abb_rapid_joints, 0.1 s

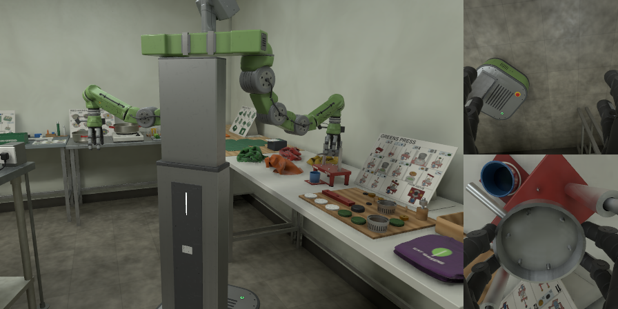R joints 31 31 26 57 117 151 92, 546 -474 166, 0 0 -100, 99 -11 0, 83, tips 19 -51 147, 18 48 147, -18 49 147, -18 -51 147. L joints 100 -12 85 43 113 156 -131, 5 617 202, 0 0 -100, 81 59 0, 126, tips 18 74 147, 18 -74 147, -18 -74 147, -18 74 147. Torso joints 746. Base. Camera -1288 -648 530, 90 37 -22, 38 -92 1
T_ROB_R: MoveAbsJ [30.9,31.4,25.8,56.8,117.2,151.5,92.3], vmax, fine, tool0;
T_ROB_R: g_MoveTo 83.5;
T_ROB_R: Set_thumb [18.6,-51.3,146.9];
T_ROB_R: Set_index [18.4,48.2,146.8];
T_ROB_R: Set_middle [-18.4,48.5,146.6];
T_ROB_R: Set_ring [-18.4,-50.9,146.7];
T_ROB_L: MoveAbsJ [100.3,-12.0,85.0,42.9,112.8,156.2,-131.1], vmax, fine, tool0;
T_ROB_L: g_MoveTo 126.1;
T_ROB_L: Set_thumb [18.4,74.0,146.6];
T_ROB_L: Set_index [18.4,-74.1,146.5];
T_ROB_L: Set_middle [-18.4,-74.1,146.5];
T_ROB_L: Set_ring [-18.4,74.1,146.5];
Set_torso [745.6];
Set_base [0.0,0.0,0.0];

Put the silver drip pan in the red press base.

T_ROB_R: MoveAbsJ [30.9,31.8,23.4,57.8,119.1,149.2,94.6], vmax, fine, tool0;
T_ROB_R: g_MoveTo 68.5;
T_ROB_R: Set_thumb [18.2,-41.8,146.9];
T_ROB_R: Set_index [19.4,34.2,146.8];
T_ROB_R: Set_middle [-17.4,33.5,146.6];
T_ROB_R: Set_ring [-17.4,-34.9,146.7];
Set_base [-0.1,-0.2,0.0];
